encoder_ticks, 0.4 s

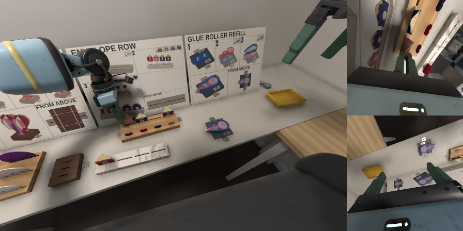R joints 22 125 29 103 127 -97 27, 418 -401 1102, 0 0 -100, 0 100 0, 110. L joints 136 23 -113 79 -56 85 -29, 528 122 863, -33 -7 -94, -92 -19 34, 7. Torso joints 329. Base. Camera 213 -17 1224, 62 -14 -77, -23 -97 0
2303,3465,2383,3215,3495,945,2357,110,3598,2307,761,2949,1412,3011,1713,7,329,0,0,2048

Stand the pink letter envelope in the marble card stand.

2303,3466,2383,3215,3495,945,2357,110,3678,2367,766,3105,1441,3006,1785,5,329,0,0,2048
